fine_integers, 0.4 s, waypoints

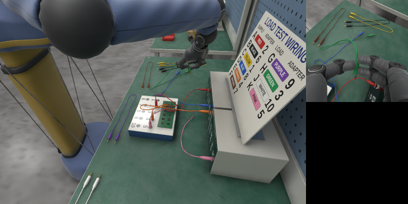R 785 -110 978, -10 57 -81, 96 26 7, 3, tips 0 -14 159, 15 10 160, -15 12 160. Base. Camera 639 -906 1416, -5 76 -65, 100 2 -5
78463,-10997,97817,-15703,-21074,-5796,293,0,-1440,15873,1517,987,15961,-1517,1220,16036,0,0,0

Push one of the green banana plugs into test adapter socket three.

76422,-16645,100997,-19701,-15787,-8897,0,0,-321,15093,1517,176,15475,-1517,115,15453,-1,1,-2
